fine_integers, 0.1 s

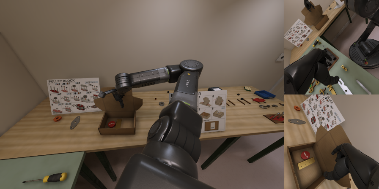R 349 -450 227, -2 -9 -100, 87 -49 2, 44, tips 15 6 124, 15 87 125, 7 43 74, -10 41 66, -22 39 59. L 241 342 122, -1 0 -100, -18 98 0, 40, tips 15 -9 124, 15 -85 125, 7 -43 74, -10 -40 66, -21 -39 59. Base. Head -66 35. Camera 26 -81 626, 33 -75 -58, -91 -40 0
34880,-44964,22743,26523,15475,-1062,4437,1479,598,12422,1527,8733,12548,656,4337,7378,-980,4059,6577,-2172,3916,5935,24082,34225,12237,2800,-31230,-59,3977,1494,-919,12423,1515,-8461,12529,655,-4331,7421,-960,-3991,6586,-2097,-3949,5900,0,0,0,-11540,6174

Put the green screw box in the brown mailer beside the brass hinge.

30783,-47128,27511,24890,17608,-1372,4457,1475,608,12423,1548,8798,12545,658,4352,7332,-980,4059,6581,-2154,3918,5947,24100,34269,12254,2796,-31235,-65,3999,1472,-898,12438,1517,-8480,12529,656,-4332,7432,-965,-3982,6581,-2073,-3952,5909,8,8,-1,-11534,6173
